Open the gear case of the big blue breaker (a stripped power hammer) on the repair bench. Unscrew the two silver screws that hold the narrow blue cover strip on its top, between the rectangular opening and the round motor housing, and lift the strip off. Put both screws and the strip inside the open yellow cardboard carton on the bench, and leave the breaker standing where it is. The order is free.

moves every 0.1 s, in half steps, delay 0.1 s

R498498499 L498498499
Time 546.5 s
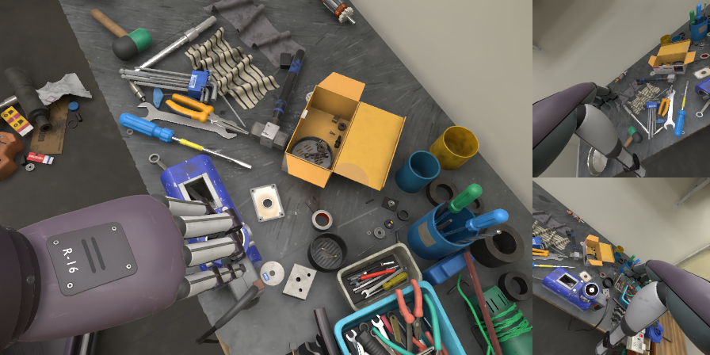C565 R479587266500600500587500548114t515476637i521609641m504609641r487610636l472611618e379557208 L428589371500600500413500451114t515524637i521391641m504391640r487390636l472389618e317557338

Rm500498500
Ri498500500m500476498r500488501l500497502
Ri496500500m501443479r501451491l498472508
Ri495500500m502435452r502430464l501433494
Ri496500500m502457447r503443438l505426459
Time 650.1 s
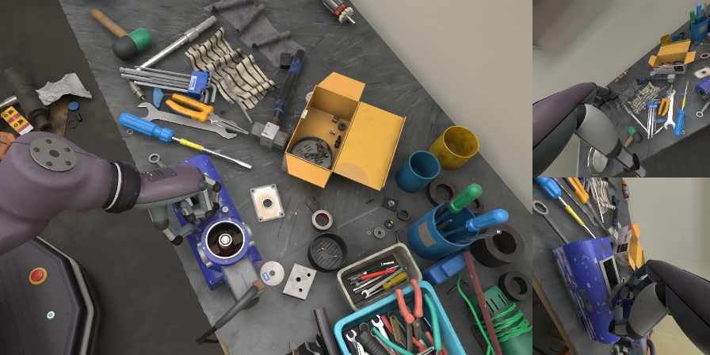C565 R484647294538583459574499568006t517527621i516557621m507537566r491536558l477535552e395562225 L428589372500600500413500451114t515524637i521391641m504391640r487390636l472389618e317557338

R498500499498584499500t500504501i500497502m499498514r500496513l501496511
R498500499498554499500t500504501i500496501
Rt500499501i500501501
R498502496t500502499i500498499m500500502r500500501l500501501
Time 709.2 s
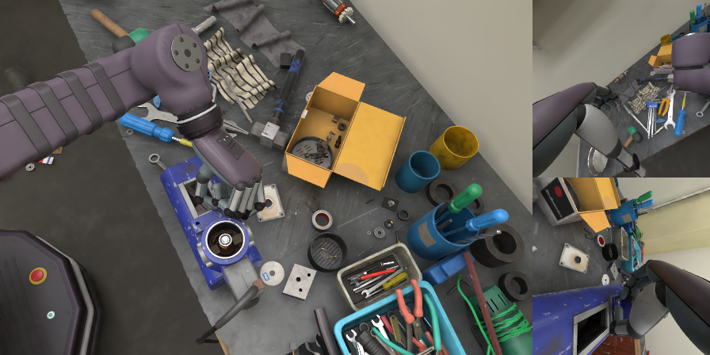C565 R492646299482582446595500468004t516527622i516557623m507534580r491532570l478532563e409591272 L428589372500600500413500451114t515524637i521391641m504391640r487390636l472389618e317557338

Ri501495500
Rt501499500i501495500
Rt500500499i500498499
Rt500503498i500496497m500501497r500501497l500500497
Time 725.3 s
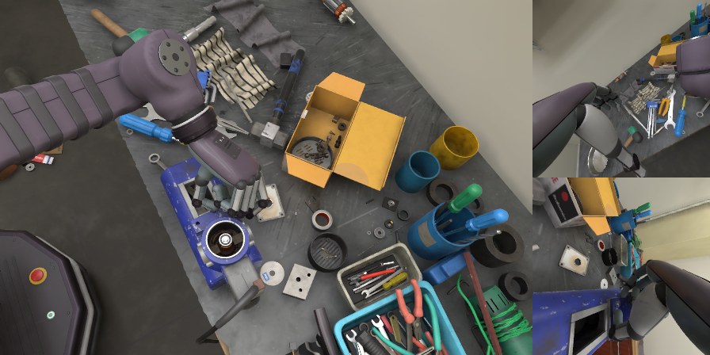C565 R493647298488582444596496473011t514521622i516560623m506535579r491532570l478532563e406586270 L428589372500600500413500451114t515524637i521391641m504391640r487390636l472389618e317557338

hold
hold
Rt504499501
Rt503504500i501495500
R497504501t502504500
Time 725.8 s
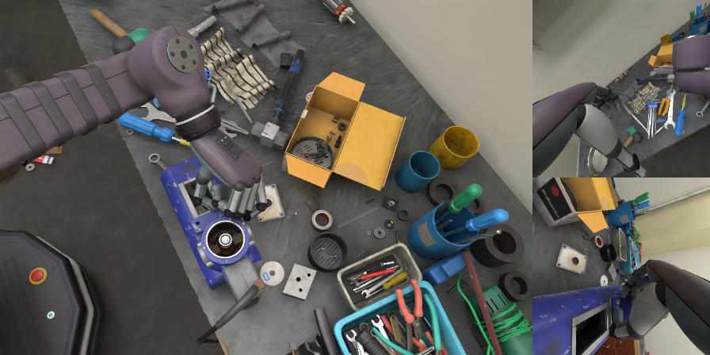C565 R493647299485582445595496468009t515523622i516560623m506535579r491532570l478532563e407589273 L428589372500600500413500451114t515524637i521391641m504391640r487390636l472389618e317557338

Rt502504500i501495500
R497504501t501499500i500494500
hold
Ri500494500
Ri501494499
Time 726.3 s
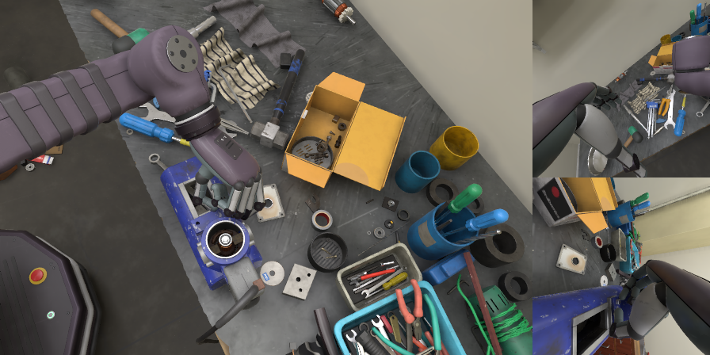C565 R493646299485582445595496468006t515524622i516555624m506534579r491532570l478532563e407589273 L428589372500600500413500451114t515524637i521391641m504391640r487390636l472389618e317557338

Ri501494499
Ri501494499
Ri501494499
Rt501501500i500499499
Rt501504499i501496497m500501499r500500499l500500499
Rt501508498i501492496m500500496r500500496l500500497
Rt501509498i502490495
R497502501500494500500m500500496r500500496l500501497
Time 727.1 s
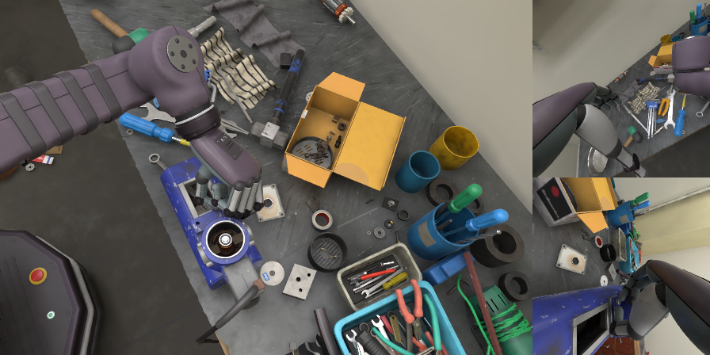C565 R493647299485582445595496468001t516527621i517551622m506535577r491533568l478532561e407590273 L428589372500600500413500451114t515524637i521391641m504391640r487390636l472389618e317557338

R494502503500474500500t501505499i502490496m500500496r500501496l500501497
R494502503500454500500m500500496l500501497e476438454
R492502502499438502500t501506498i501489495m500500496r500501497l500501497
R492504502499432502500m500500496r500501497l500501497
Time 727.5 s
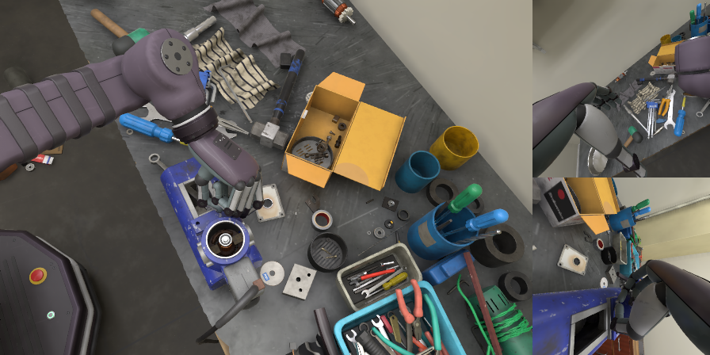C565 R493646298491582443597496477000t516531621i518549623m507535572r491533563l477533557e405585270 L428589372500600500413500451114t515524637i521391641m504391640r487390636l472389618e317557338

R490504501499430502500m500501497r500501497l500501497
R491504499500428500500m500501497r500501497l500501497
R491504499500428500500
R491504499502428501500m500502498r500502498l500501499
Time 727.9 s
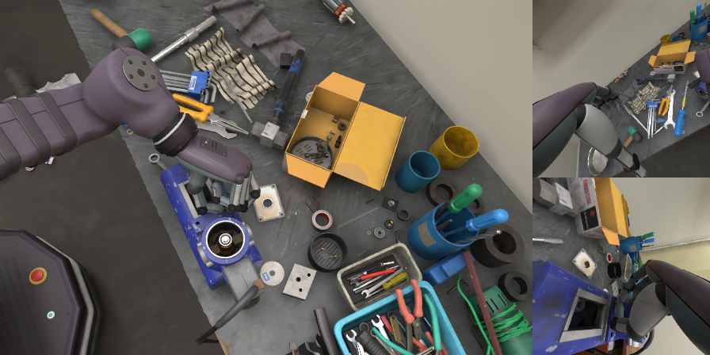C565 R494646299511581443599496514000t516531621i517550623m507536567r491535559l477535553e400574259 L428589372500600500413500451114t515524637i521391641m504391640r487390636l472389618e317557338

R491504499501430503500
R491504499501430503500
R490504497500428500500
R490504497500434500500t500504498i501493496
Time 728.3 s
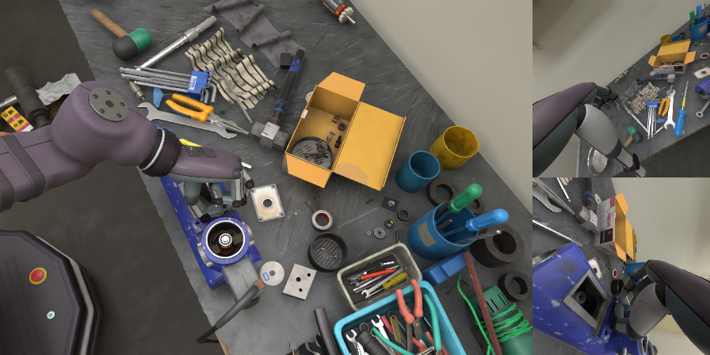C565 R495646299532582451586496550000t517531621i517550623m507537565r491537557l477535552e397566246 L428589372500600500413500451114t515524637i521391641m504391640r487390636l472389618e317557338

R490504497500454500500t500501499i500498499
Rt500498500i500501500
Rt500495501i500503500
Rt499492501i499507500m500499502r500499501l500499501
